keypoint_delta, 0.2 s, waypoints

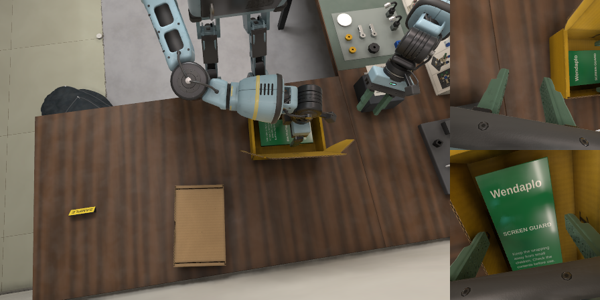R 226 937 331, 1 100 0, 6 0 -100, 99. L 439 844 362, -22 87 -44, -97 -14 20, 43. Base. Camera 1008, 1 96 26, 100 -1 0

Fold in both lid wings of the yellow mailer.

R498465522501500500501500500 L508494480473490514466496493 B500499500
